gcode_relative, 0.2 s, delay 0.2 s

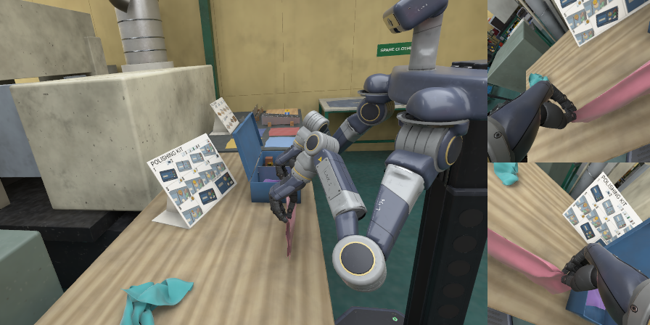R 395 -105 161, -6 0 -100, 100 -1 -6, 0, tips 14 37 125, 21 52 126, 3 50 127, -13 47 122, -27 49 109. L 395 123 158, -8 1 -100, -100 0 8, 0, tips 15 -38 125, 22 -51 126, 8 -51 126, -12 -47 122, -28 -48 109. Base. Camera 363 849 603, 18 -92 -35, -98 -17 -8

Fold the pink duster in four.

T1 G91 G1 X7.3 Y0.3 Z-6.3 A0.2 B0.5 C0.2 S0.0
T2 G91 G1 X7.4 Y0.5 Z-6.1 A-0.1 B0.2 C0.0 S0.0
